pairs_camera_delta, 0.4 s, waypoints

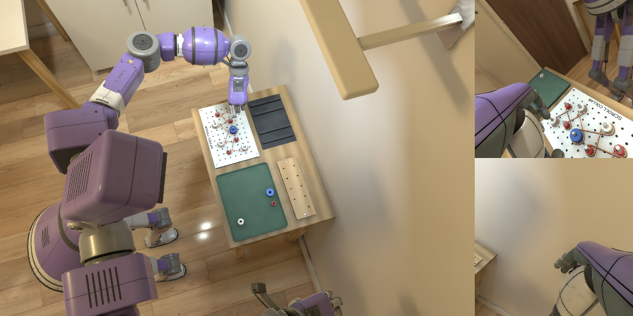R 156 332 833, 0 33 94, 96 -26 9, 96, tips 15 -12 123, 21 106 124, 4 106 125, -13 107 122. L -10 -182 1294, 0 33 94, 0 -94 33, 31, tips 16 -15 107, 16 -79 108, 6 -44 74, -10 -40 66. Base. Camera 1298, 0 -33 -94

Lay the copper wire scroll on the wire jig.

R: position x=+0 y=+0 z=+0 | L: position x=+0 y=-5 z=-3 rotation rx=+0.0 ry=-2.0 rz=-5.8 thumb thumb_x=+0 thumb_y=+0 thumb_z=+0 index index_x=+0 index_y=+0 index_z=+0 middle middle_x=+0 middle_y=+0 middle_z=-1 ring ring_x=+0 ring_y=+0 ring_z=+0
